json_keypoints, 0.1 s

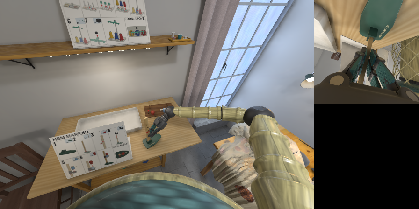R 565 98 111, -51 62 -59, -77 -64 0, 11. Camera 133 7 819, 74 7 -67, 9 -100 0
{"arm": {"points": [626.9, 23.5, 181.8, 577.5, 108.0, 110.6, 553.3, 88.0, 110.7]}}

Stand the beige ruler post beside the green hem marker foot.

{"arm": {"points": [626.1, 22.8, 177.4, 572.4, 104.0, 106.5, 556.7, 91.1, 106.5]}}
